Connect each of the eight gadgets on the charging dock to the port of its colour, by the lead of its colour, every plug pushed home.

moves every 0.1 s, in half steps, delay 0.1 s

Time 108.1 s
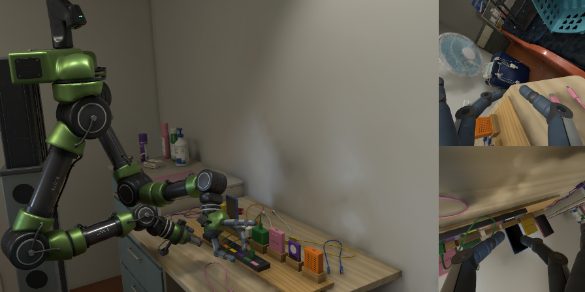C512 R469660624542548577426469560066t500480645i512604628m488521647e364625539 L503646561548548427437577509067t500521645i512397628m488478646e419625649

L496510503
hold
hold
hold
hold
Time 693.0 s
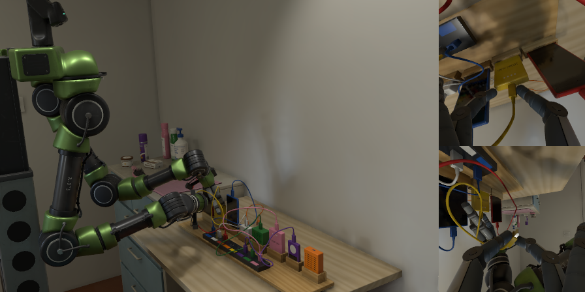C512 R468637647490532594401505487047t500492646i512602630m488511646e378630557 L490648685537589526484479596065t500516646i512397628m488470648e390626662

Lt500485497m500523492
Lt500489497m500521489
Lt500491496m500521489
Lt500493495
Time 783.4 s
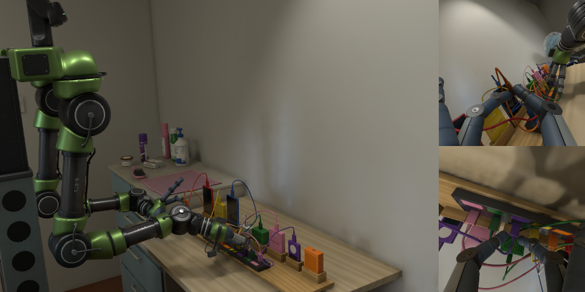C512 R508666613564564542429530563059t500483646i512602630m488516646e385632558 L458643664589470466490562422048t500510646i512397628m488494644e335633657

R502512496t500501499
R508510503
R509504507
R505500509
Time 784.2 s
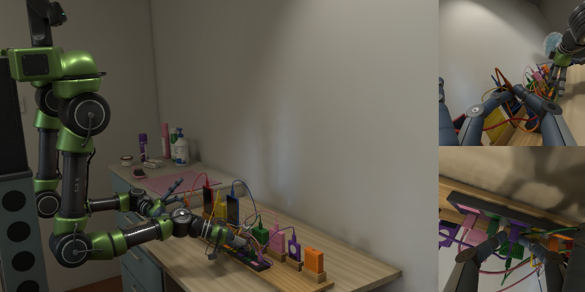C512 R509668615564564542429530563058t500484645i512602630m488517647e387632558 L458643664589470466490562422048t500510646i512397628m488494644e335633657

R501498506m500500499
R504500504m500499499
R504500502t500499500
hold
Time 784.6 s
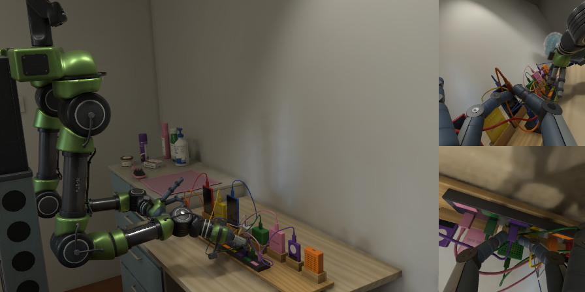C512 R509668616564564542429530563058t500484646i512602630m488517646e388632559 L458643664589470466490562422048t500510646i512397628m488494644e335633657

Rt500499500
R500498500
hold
Rt500501500
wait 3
R500498502
hold
hold
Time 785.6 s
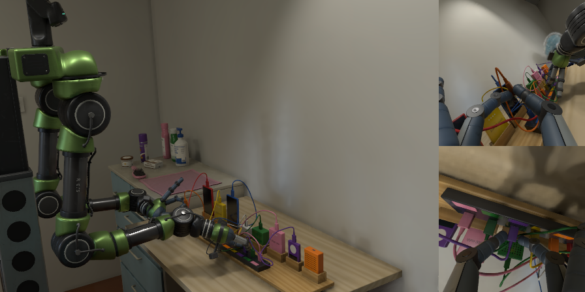C512 R510668616564564542429530563058t500484646i512602630m488517646e388633559 L458643664589470466490562422048t500510646i512397628m488494644e335633657

hold
Rm500491500
Rt500502500m500478490
Rt500503500m500478490
Rt500505499m500478488
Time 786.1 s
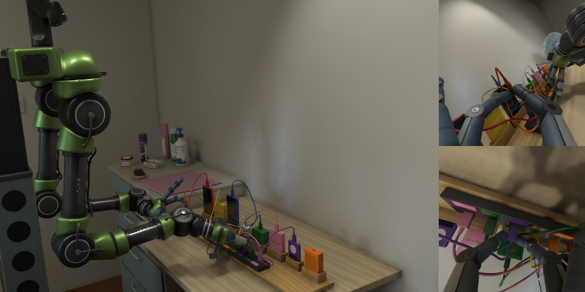C512 R510668616564564542429530563055t500483646i512602630m488510645e388633559 L458643664589470466490562422048t500510646i512397628m488494644e335633657

Rt500508498m500479488
Rt500511497m500479488
Rt500514495
Rt500517493
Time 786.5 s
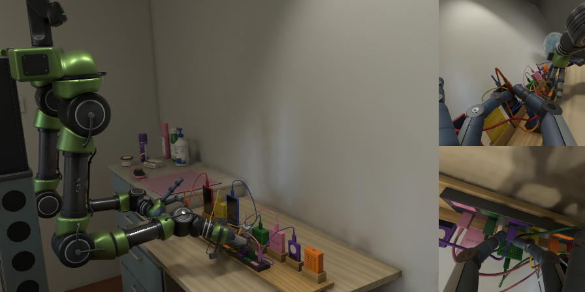C512 R510668616564565541429530563055t500483647i512602630m488508644e388633559 L458643664589470466490562422048t500510646i512397628m488494644e335633657

Rt500519492
hold
hold
R496500502
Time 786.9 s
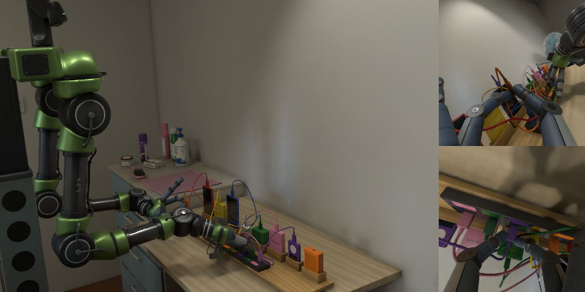C512 R510668616564564542429530563054t500484646i512602630m488509644e388633559 L458643664589470466490562422048t500510646i512397628m488494644e335633657

R495504506
R495506506
R498510504
R496512502
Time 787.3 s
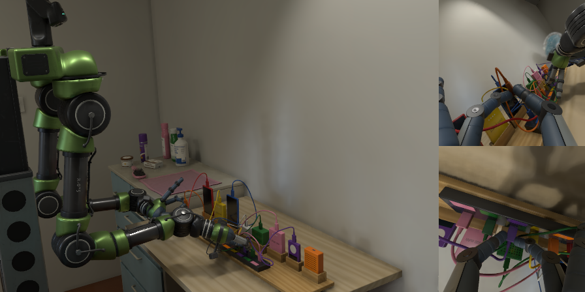C512 R510668616565564542429530564054t500484646i512602630m488509644e388633559 L458643664589470466490562422048t500510646i512397628m488494644e335633657

R496514502
R496514502
R498514502
R498514502
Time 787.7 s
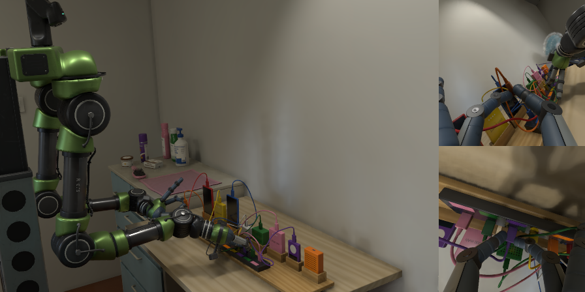C512 R510668616565564542429531564054t500484646i512602630m488508644e388633559 L457643664589470466491562422048t500510646i512397628m488494644e335633657

R498512502
R498508502t500503499
R498504502t500505498
R498502500t500508498
R500500500t500514496
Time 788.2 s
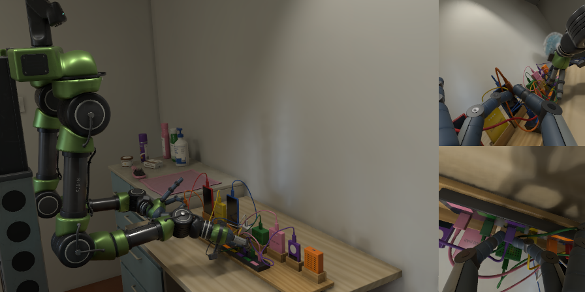C512 R509669617565564542429530563056t500481647i512602630m488506643e388633559 L457643664589470466491562422048t500510646i512397628m488494644e335633657

Rt500518494
R500500500t500522492
hold
hold
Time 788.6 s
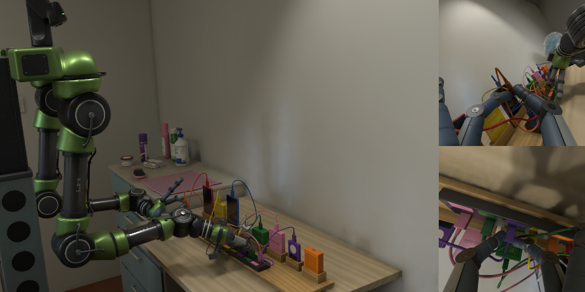C512 R510668617564564541429530563054t500483646i512602630m488507644e388633559 L458643664589470466490562422048t500510646i512397628m488494644e335633657

Rt500504499
Rt500506498
Rt500509497
Rt500514494
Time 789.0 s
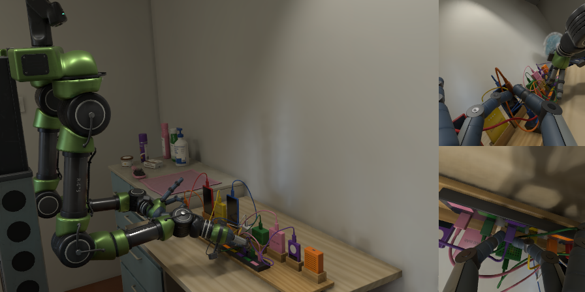C512 R509668617564564542429530563056t500481647i512602630m488506643e388633559 L457643664589470466490562422048t500510646i512397628m488494644e335633657

Rt500518492
Rt500521490
hold
R498504502
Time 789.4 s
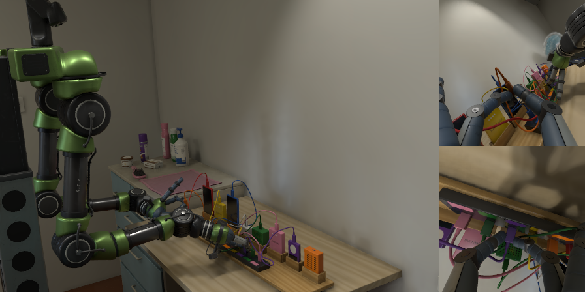C512 R510668617564564542429530563054t500483645i512602630m488507643e388633559 L458643664589470466490562422048t500510646i512397628m488494644e335633657

R498508502
R498510504
R496512502
R496512502
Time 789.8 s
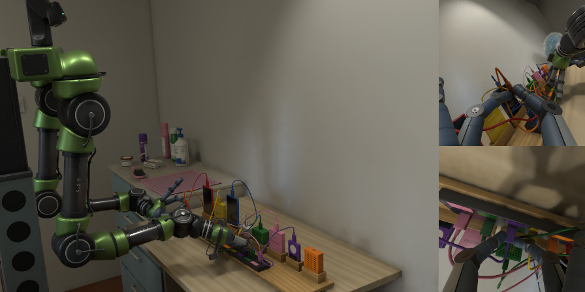C512 R510669617565564542429530564054t500483645i512602630m488507643e388633559 L457643664589470466491562422048t500510646i512397628m488494644e335633657

hold
R498514502
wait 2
R498510502
R498506502
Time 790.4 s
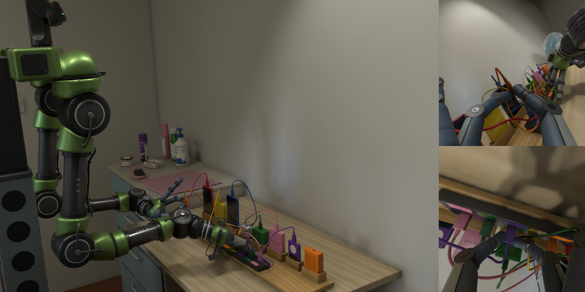C512 R509669617565564542429531564055t500483645i512602630m488507643e388633559 L457643664589470466491562422048t500510646i512397628m488494644e335633657

R498502500
R500500500
hold
hold
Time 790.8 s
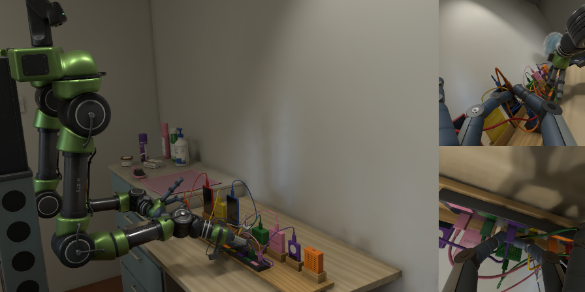C512 R510669617564564542429530563054t500483645i512602630m488507643e388633559 L458643664589470466490562422048t500510646i512397628m488494644e335633657

hold
hold
R498500500
R498498500
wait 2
Rt500496500m500501500
Rt500493500m500511502
Rt500490499m500515502
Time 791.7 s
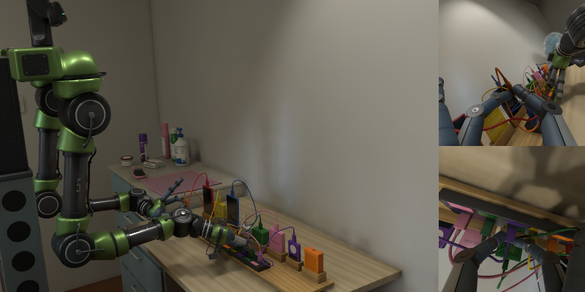C512 R509668617564564542429530563059t500480645i512602630m488510644e388633559 L458643664589470466490562422048t500510646i512397628m488494644e335633657

Rt500492499m500514502
Rt500499500m500506501
Rt500505501m500500502
Rt500507502m500495503
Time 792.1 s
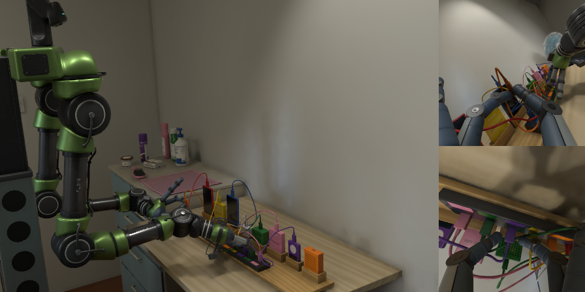C512 R509668617564564542429530563066t500477644i512602630m488517645e388633559 L458643664589470466490562422048t500510646i512397628m488494644e335633657

Rm500490502
Rm500488500
Rm500493498
Rm500500497
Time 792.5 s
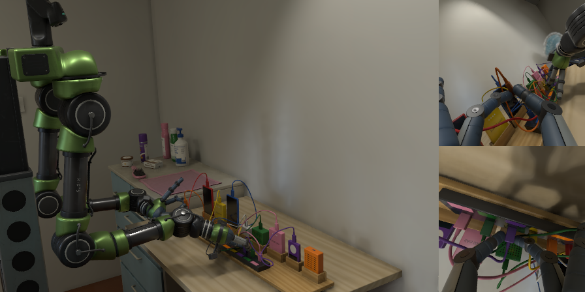C512 R509668617564564542429530563057t500481646i512602630m488509647e388633559 L458643664589470466490562422048t500510646i512397628m488494644e335633657

Rm500508498
Rm500511498
Rm500507498
R496498498m500500499
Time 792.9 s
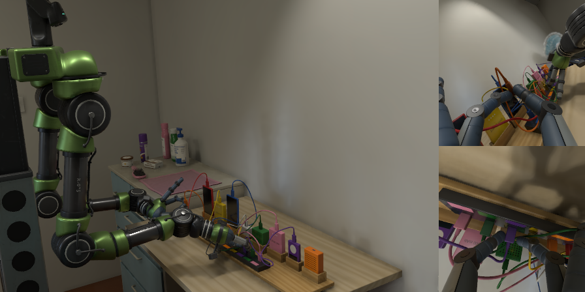C512 R509668617564564542429530563061t500481646i512602630m488517644e388633559 L458643664589470466490562422048t500510646i512397628m488494644e335633657

R492498495m500494501
R485496488m500495502
R476492483m500497501
R466482478
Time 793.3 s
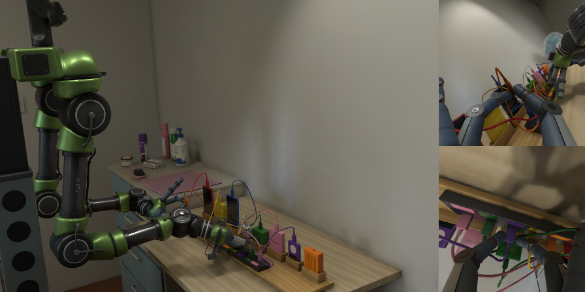C512 R508668615564564542429530563058t500482646i512602630m488512645e386632558 L458643664589470466490561422048t500510646i512397628m488494644e335633657

R456472473
R453458471m500499501
R454446473
R464440478
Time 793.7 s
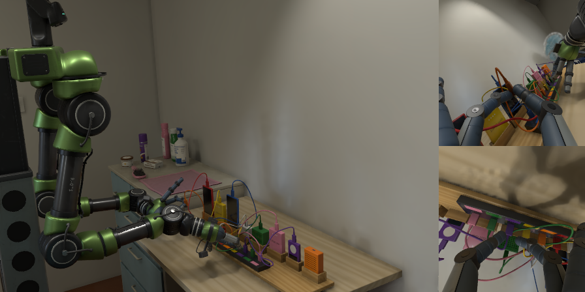C512 R500662611564564542429530563058t500482646i512602630m488512646e379630553 L458643664589470466490562422048t500510646i512397628m488494644e335633657

R474442483
R483452488
R491466493
R496478498
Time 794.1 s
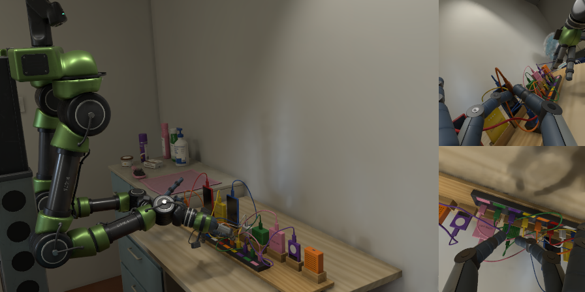C512 R497653608564564542429530563057t500482646i512602630m488511646e375628551 L458643664589470466490562422048t500510646i512397628m488494644e335633657

hold
hold
hold
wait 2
R494496499500500502500 L487478493498500500500
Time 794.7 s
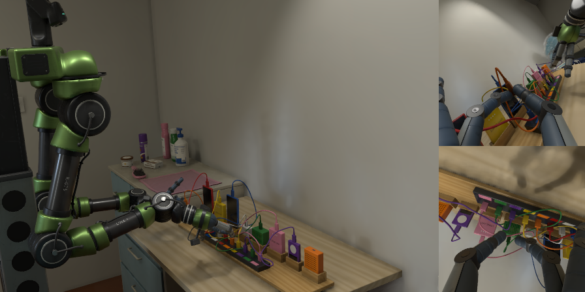C512 R497652608564564542429530563057t500482646i512602630m488511646e375628551 L458643664589470466490562422048t500510646i512397628m488494644e335633657

R488490495497500506500 L472454483496500500500
R482474478495504514500 L460426462496504498500
R480458458490508523500 L460408440499508494500
R486448440489510533500 L490400423505512490500
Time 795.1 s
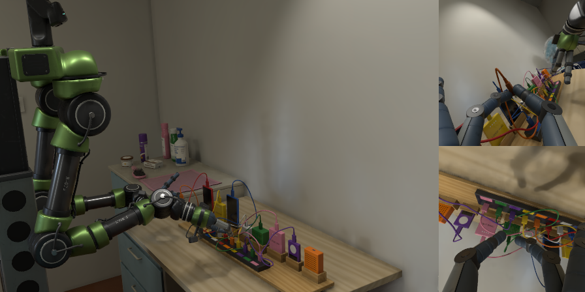C512 R494649605561570538428527564057t500482646i512602630m488511646e375628552 L452633659588469465490560421048t500510646i512397628m488494644e328631654

R495444431488510539500 L527402412511514489500
R507444434492506539500 L563412410515516489500
R512446439494502538500 L579424410515514491500
R515450449499496530500 L577440417513512495500
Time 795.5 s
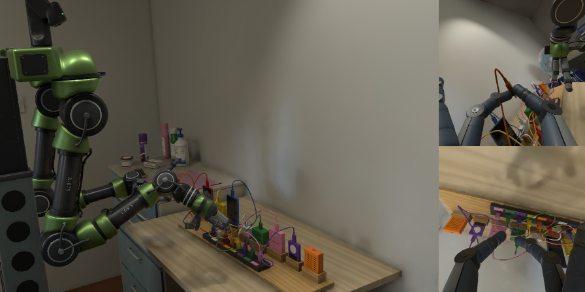C512 R494640594545583532426514566057t500482646i512602630m488511646e383632561 L460617643583467455487567426048t500510646i512397628m488494644e332632661

R514456461500492520500 L564454428510508497500
R509470475501494512500 L539472454
L516486478504502500500
hold
